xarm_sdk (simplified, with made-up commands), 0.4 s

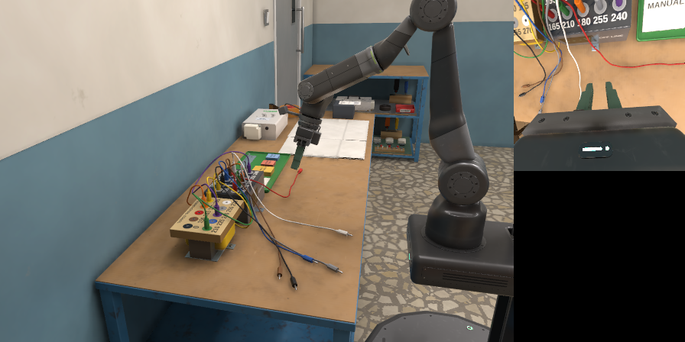R 514 -66 148, 26 19 -95, 5 -98 -19, 23. Base. Camera 294 1139 628, 25 -89 -38, -96 -26 -3
arm.set_servo_cartesian([514.5, -66.0, 148.4, -168.9, -15.4, -0.2])
arm.set_gripper_position(178)
base.move(0.0, 0.0, 0.0)

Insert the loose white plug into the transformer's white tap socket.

arm.set_servo_cartesian([480.5, -25.8, 132.4, -169.9, 10.8, -6.2])
